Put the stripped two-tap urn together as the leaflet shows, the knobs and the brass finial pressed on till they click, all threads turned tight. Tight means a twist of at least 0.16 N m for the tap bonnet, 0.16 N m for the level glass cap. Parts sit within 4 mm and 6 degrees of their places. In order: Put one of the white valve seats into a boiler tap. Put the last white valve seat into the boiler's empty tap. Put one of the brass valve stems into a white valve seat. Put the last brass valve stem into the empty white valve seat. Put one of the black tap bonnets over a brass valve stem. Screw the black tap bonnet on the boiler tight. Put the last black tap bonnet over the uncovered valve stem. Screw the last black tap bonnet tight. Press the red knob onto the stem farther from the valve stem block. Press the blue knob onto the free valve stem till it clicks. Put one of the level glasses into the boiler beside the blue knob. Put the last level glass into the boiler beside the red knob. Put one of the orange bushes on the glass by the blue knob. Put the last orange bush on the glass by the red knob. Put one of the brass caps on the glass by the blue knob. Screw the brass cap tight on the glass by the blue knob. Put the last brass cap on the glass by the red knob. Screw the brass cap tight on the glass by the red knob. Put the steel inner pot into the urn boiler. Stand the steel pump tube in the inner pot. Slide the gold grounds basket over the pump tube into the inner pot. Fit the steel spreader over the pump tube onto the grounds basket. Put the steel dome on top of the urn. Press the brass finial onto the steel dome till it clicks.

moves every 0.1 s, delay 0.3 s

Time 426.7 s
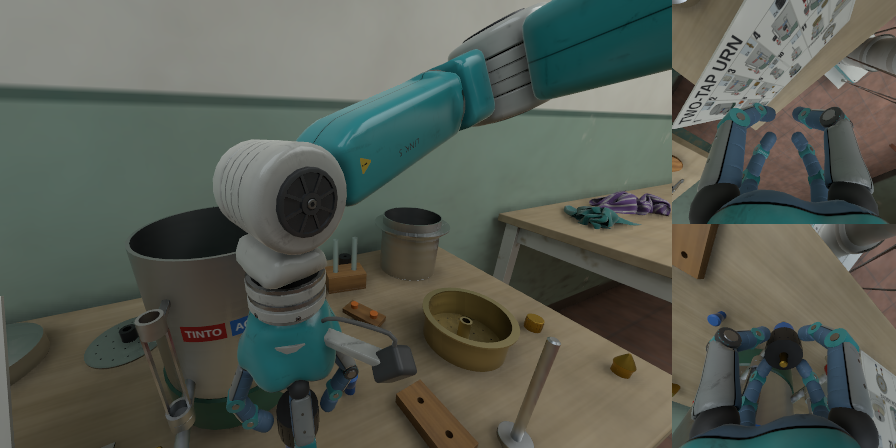C521 R493564292501600500404501471045t500471623i529500623m500529623r471500623e548485331 L390516242500600500590500543030t500522623i522500623m500478623r478500623e370466172

Rt500499500i499500500m500495500r501500499
R501499499t500505499i493500498m500494498r509500497
Rt500511496i486500494m500487494r516500493
Rt500515493i479500490m500481490r522500489
Rm500481491
Rt500513494r521500490
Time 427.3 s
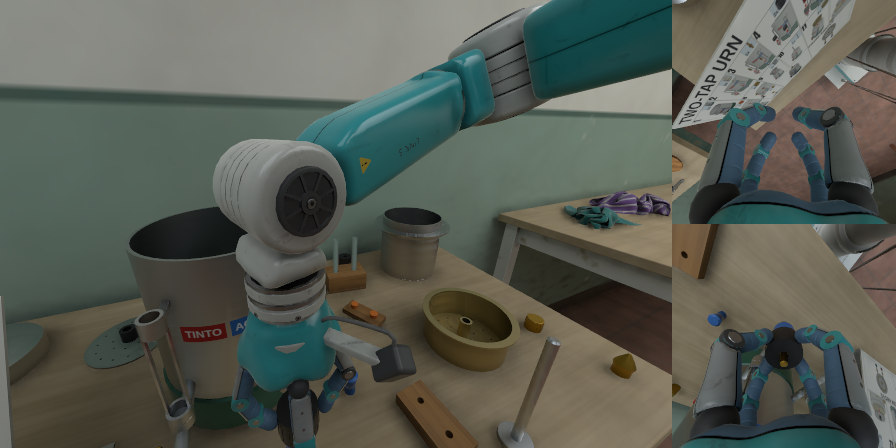C521 R493564293501600500404501472035t500476623i524500623m500524623r476500624e548485331 L390516242500600500590500543030t500522623i522500623m500478623r478500623e370466172

R501498499500504500500i481500491
R501498499500514500500
R501498499500526500500
R501498499500537500500
R500498499500543500500
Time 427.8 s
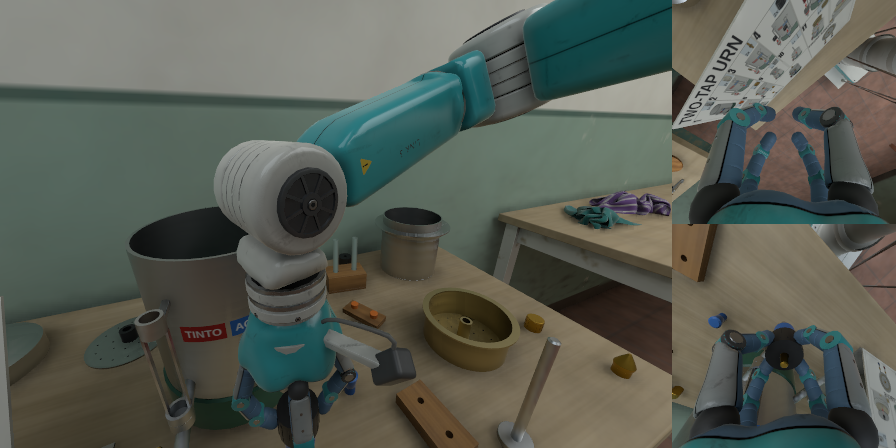C521 R493564293501600500403501477034t500477623i524500623m500524623r477500623e549485331 L390516242500600500590500543030t500522623i522500623m500478623r478500623e370466172

R500498499500546500500
R500498499500546500500
R500498499500547500500
R500498499501547500500
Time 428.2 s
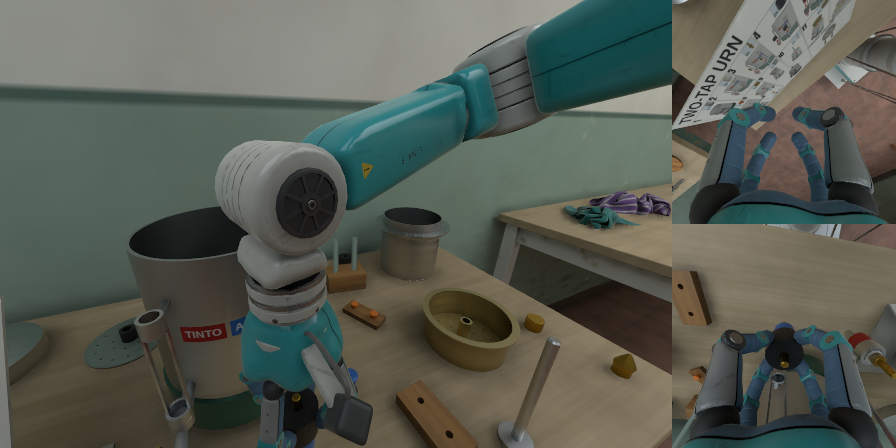C521 R493564292500600500409501542034t500477623i524500623m500524623r477500623e551490331 L390516242500600500590500543030t500522623i522500623m500478623r478500623e370466172

R500497499501547500500
R500497499500547500500
R500498499500546500500
R500497499500546500500
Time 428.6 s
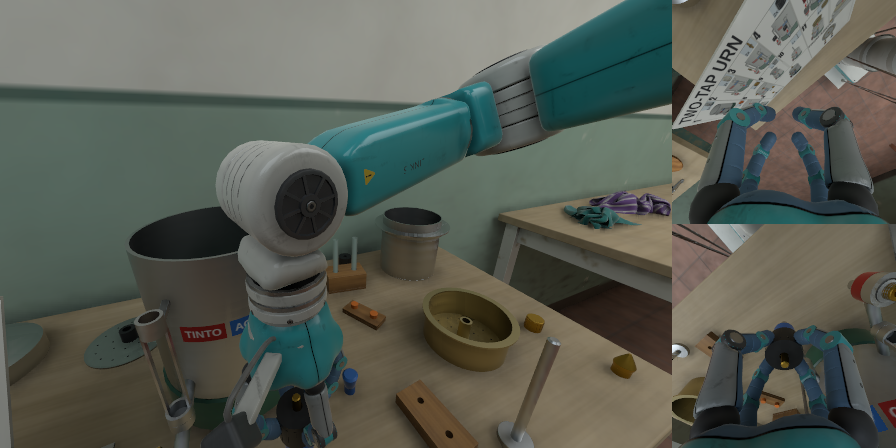C521 R493564292500600500451500587034t500477623i524500623m500524623r477500623e552494330 L390516242500600500590500543030t500522623i522500623m500478623r478500623e370466172

R500497500500547500500
R500497500500547500500
R500497499500547500500
R500497499500547500500
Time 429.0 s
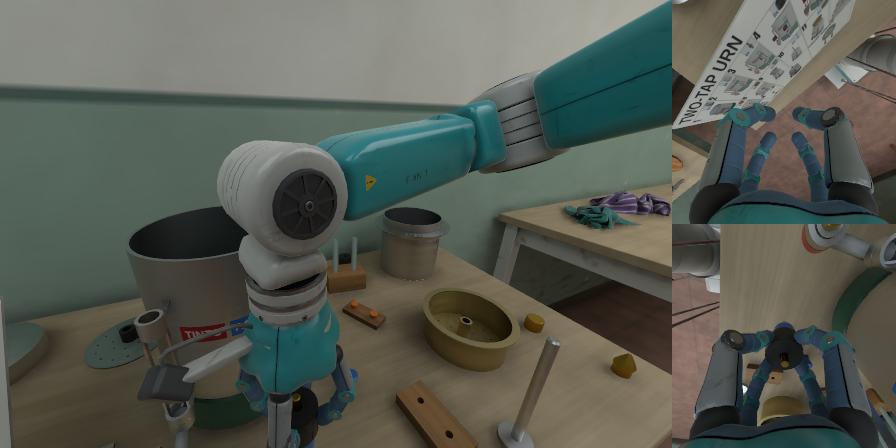C521 R493564292500600500519500598034t500477623i524500623m500524623r477500623e554499329 L390516242500600500590500543030t500522623i522500623m500478623r478500623e370466172

R500497500500547500500
R500497500500542499500
R500497500500535499500
R500497499501527500500
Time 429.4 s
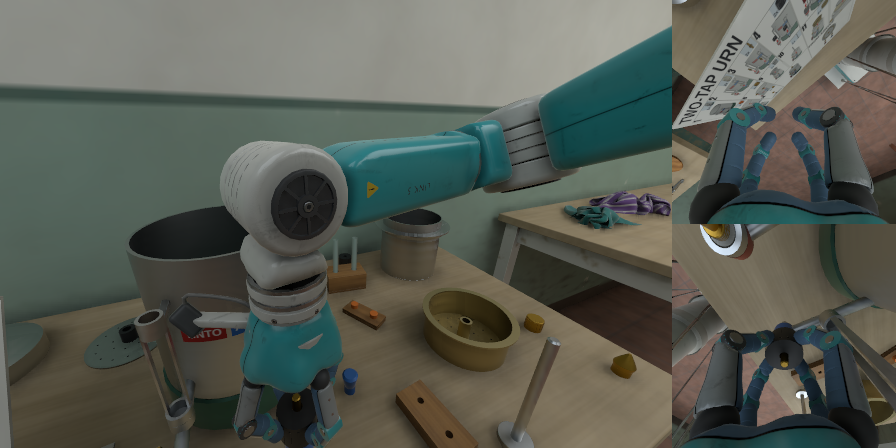C521 R493564292500600500579500562034t500477623i524500623m500524623r477500623e556505327 L390516242500600500590500543030t500522623i522500623m500478623r478500623e370466172

R500497499501520500500
R500497500500513500500
R500497500500507500500
R500497500500503500500
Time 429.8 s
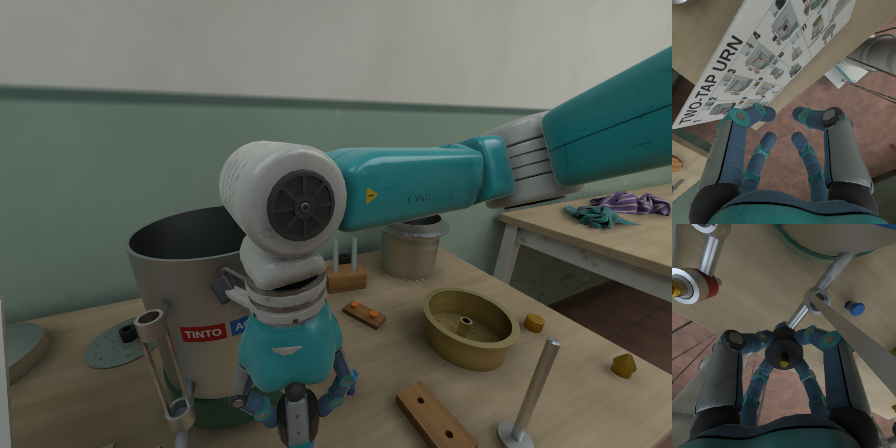C521 R493564292500600500599500514034t500477623i523500623m500524623r477500623e557510325 L390516242500600500590500543030t500522623i522500623m500478623r478500623e370466172

R500497500500501500500
hold
hold
Rt500507497i490500496m500490496r511500496
